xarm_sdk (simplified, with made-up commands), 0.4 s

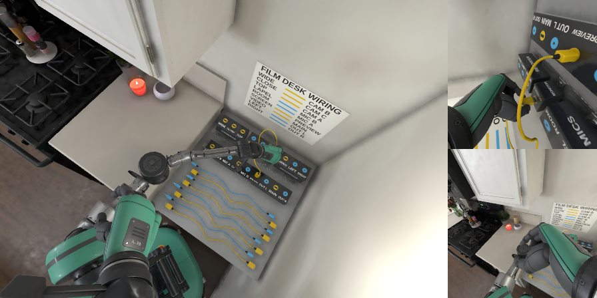R 236 199 599, -38 55 -74, 82 57 0, 16, tips 15 25 124, 15 68 125, 6 44 74, -10 40 66, -21 39 59. L 800 211 100, 69 31 -66, -41 91 0, 6, tips 16 -32 124, 15 -62 125, 7 -45 62, -10 -43 55, -23 -42 51. Base. Camera 354 68 1028, 25 26 -93, 85 -52 8
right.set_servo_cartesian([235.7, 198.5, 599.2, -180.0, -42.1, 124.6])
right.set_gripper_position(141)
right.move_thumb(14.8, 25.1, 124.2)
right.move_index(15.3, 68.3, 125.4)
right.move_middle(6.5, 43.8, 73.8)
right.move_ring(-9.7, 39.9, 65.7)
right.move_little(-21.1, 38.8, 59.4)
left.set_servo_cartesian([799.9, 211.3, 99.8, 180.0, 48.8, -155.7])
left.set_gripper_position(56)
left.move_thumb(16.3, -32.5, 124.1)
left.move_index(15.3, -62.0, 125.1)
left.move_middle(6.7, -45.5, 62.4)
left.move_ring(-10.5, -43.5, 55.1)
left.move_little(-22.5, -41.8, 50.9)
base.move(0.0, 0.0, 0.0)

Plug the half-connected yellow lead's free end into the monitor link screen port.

right.set_servo_cartesian([236.3, 198.5, 599.0, -180.0, -42.1, 124.6])
right.set_gripper_position(144)
right.move_thumb(14.5, 24.5, 124.6)
right.move_index(15.2, 68.0, 125.4)
right.move_middle(5.7, 43.8, 73.8)
right.move_ring(-9.8, 39.9, 65.7)
right.move_little(-20.9, 38.8, 59.4)
left.set_servo_cartesian([808.4, 210.3, 99.0, 179.9, 48.7, -155.9])
left.set_gripper_position(0)
left.move_thumb(17.4, -46.4, 120.1)
left.move_index(17.4, -48.0, 120.2)
left.move_middle(6.7, -45.6, 62.4)
left.move_ring(-10.6, -43.7, 54.8)
left.move_little(-22.1, -41.7, 51.2)
base.move(0.1, -0.2, 0.0)
